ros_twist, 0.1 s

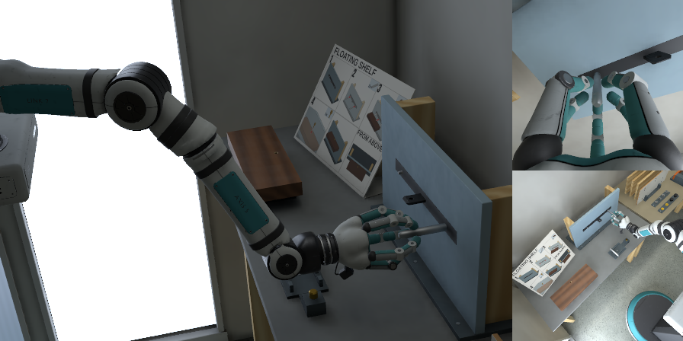R 862 -207 169, 100 1 0, 0 24 97, 32, tips 0 -24 146, 23 -8 146, 14 19 146, -14 19 146, -22 -7 146. Base. Camera 401 -1422 1002, 13 88 -46, 98 -19 -9

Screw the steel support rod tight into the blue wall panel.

twist: {linear: {x: 0.000, y: 0.000, z: 0.000}, angular: {x: -1.92, y: 0.03, z: 0.00}}
gripper: {position: 0.031}
thumb: {thumb_x: 0.000, thumb_y: 0.000, thumb_z: 0.000}
index: {index_x: 0.000, index_y: 0.000, index_z: 0.000}
middle: {middle_x: 0.000, middle_y: 0.000, middle_z: 0.000}
ring: {ring_x: 0.000, ring_y: 0.000, ring_z: 0.000}
little: {little_x: 0.000, little_y: 0.000, little_z: 0.000}
cmd_vel: {linear: {x: 0.000, y: 0.000}, angular: {z: 0.00}}
